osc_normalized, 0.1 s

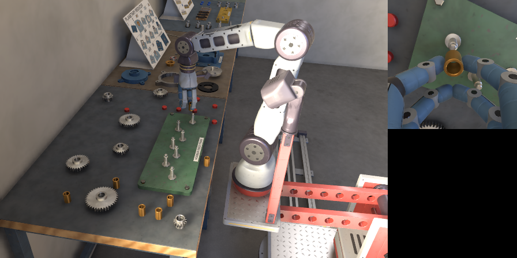R 617 -84 102, 0 0 -100, -40 91 0, 15, tips 18 -14 147, 18 17 147, -18 5 143, -18 -6 143. Base. Camera 403 1161 826, 12 -82 -55, -99 -17 3

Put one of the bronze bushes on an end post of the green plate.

[-0.011, -0.005, -0.014, 0.000, 0.000, 0.000, 1.00, 0.000, 0.000, 0.000, 0.000, 0.000, 0.000, 0.000, 0.000, 0.000, 0.000, 0.000, 0.000, 0.000, 0.000, 0.000]
